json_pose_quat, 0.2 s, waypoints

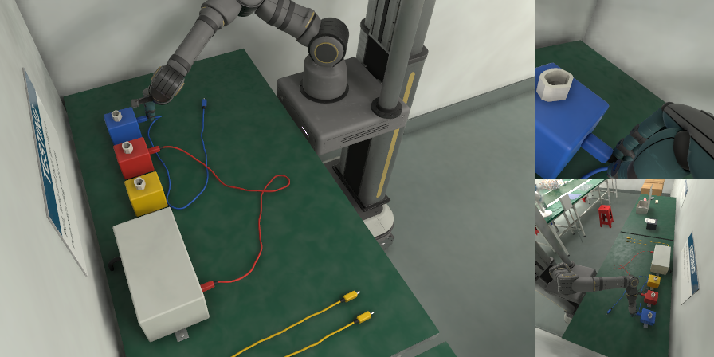R 576 -70 46, 23 0 -97, -1 -100 0, 0, tips 11 33 104, 16 46 106, 3 42 104. Base. Camera 653 960 940, -25 -59 -77, -92 40 -1
{"arm": {"position": [0.576, -0.070, 0.046], "rotation": [0.001, 0.993, -0.003, 0.115], "gripper": 0.000, "thumb": [0.011, 0.033, 0.104], "index": [0.016, 0.046, 0.106], "middle": [0.003, 0.042, 0.104]}, "base": [0.000, 0.000, 0.000]}

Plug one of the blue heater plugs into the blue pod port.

{"arm": {"position": [0.583, -0.068, 0.047], "rotation": [0.000, 0.993, 0.000, 0.119], "thumb": [0.015, 0.056, 0.094], "index": [0.016, 0.026, 0.097], "middle": [0.004, 0.036, 0.101]}}
